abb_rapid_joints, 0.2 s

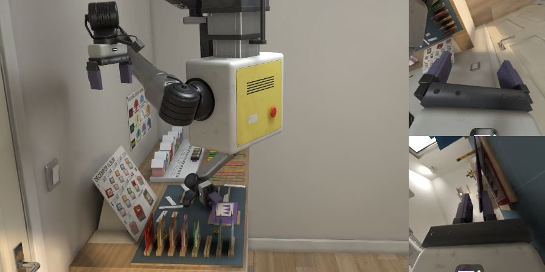R joints 36 32 -87 65 115 -103 144, 260 -213 61, -94 27 -20, 14 -23 -96, 21. L joints 113 -12 46 137 36 101 40, 140 391 671, -3 -1 -100, -1 100 -1, 94. Torso joints 651. Base. Camera -829 1178 855, 61 -74 -27, -78 -63 -3
T_ROB_R: MoveAbsJ [36.3,32.3,-87.0,64.9,115.4,-103.2,143.6], vmax, fine, tool0;
T_ROB_R: g_MoveTo 21.2;
T_ROB_L: MoveAbsJ [113.0,-12.3,45.5,137.0,35.9,100.8,40.2], vmax, fine, tool0;
T_ROB_L: g_MoveTo 94.0;
Set_torso [651.4];
Set_base [0.0,0.0,0.0];

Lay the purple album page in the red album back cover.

T_ROB_R: g_MoveTo 31.6;
